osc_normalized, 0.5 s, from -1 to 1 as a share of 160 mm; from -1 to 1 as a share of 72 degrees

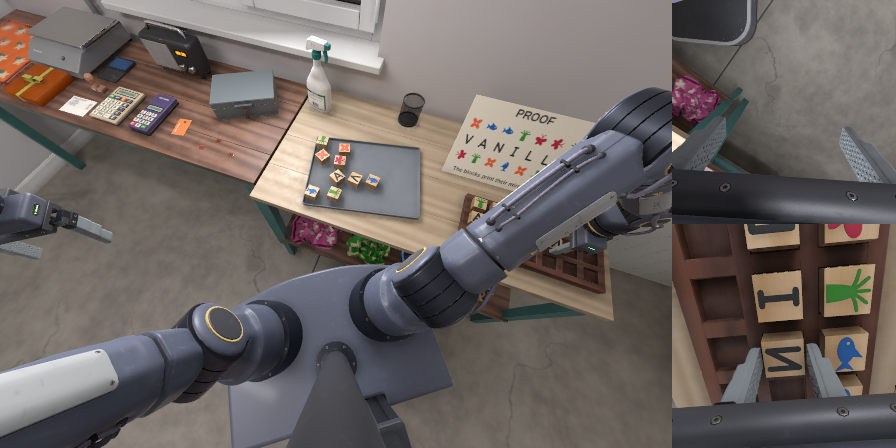R 102 -689 41, 0 0 -100, 81 -59 0, 42. L 289 411 295, 0 0 -100, 0 100 0, 110. Base. Head -14 66. Camera 29 -16 709, 40 -10 -91, -25 -97 0

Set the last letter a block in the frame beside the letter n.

[0.046, 0.066, 0.229, 0.000, 0.000, 0.021, 0.11, 0.000, 0.000, 0.000, 0.000, 0.000, 0.000, -1.00, 0.000, 0.000, 0.000, 0.000, 0.000]
